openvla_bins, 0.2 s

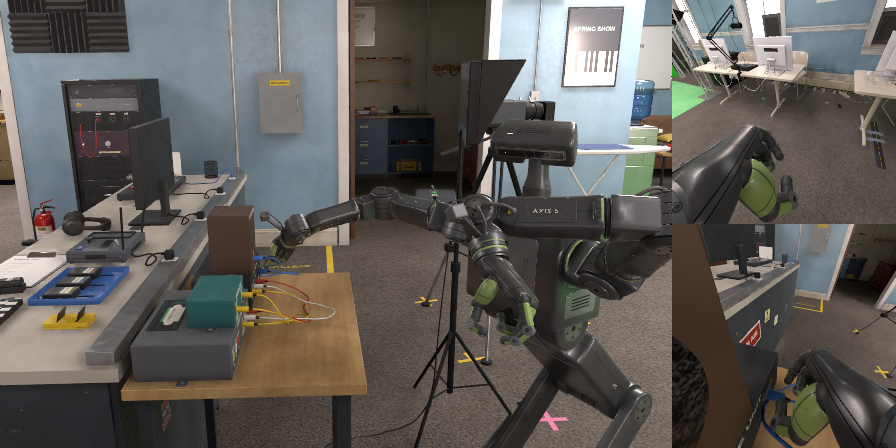R -228 137 1858, -51 83 21, -1 -26 97, 12, tips 17 28 106, 17 67 108, 6 43 75, -10 40 67, -22 40 59. L 238 183 878, -36 92 -13, -70 -19 68, 12, tips 17 -27 106, 18 -66 108, 6 -43 74, -10 -40 66, -21 -39 59. Base. Camera 1516, -1 -96 -26

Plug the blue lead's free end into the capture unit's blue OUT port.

145 101 122 128 128 128 32 128 128 128 128 128 128 128 128 128 128 128 128 128 128 128 128 128 128 128 128 128 32 128 128 128 128 128 128 128 128 128 128 128 128 128 128 128 128 128 128
